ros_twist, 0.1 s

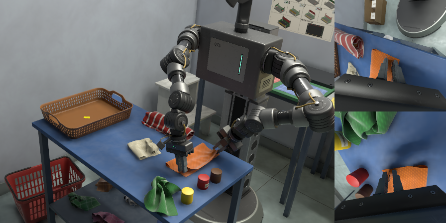R 586 152 27, -1 27 -96, -1 -96 -27, 14. L 360 163 28, 0 -57 -82, 0 82 -57, 14. Base. Camera 1591 918 947, -67 -58 -47, -68 73 7

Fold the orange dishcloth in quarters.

right_twist: {linear: {x: 0.005, y: 0.044, z: 0.009}, angular: {x: 0.30, y: -0.02, z: 0.00}}
right_gripper: {position: 0.014}
left_twist: {linear: {x: 0.002, y: 0.038, z: 0.009}, angular: {x: 0.00, y: 0.00, z: 0.00}}
left_gripper: {position: 0.014}
cmd_vel: {linear: {x: 0.000, y: 0.000}, angular: {z: 0.00}}
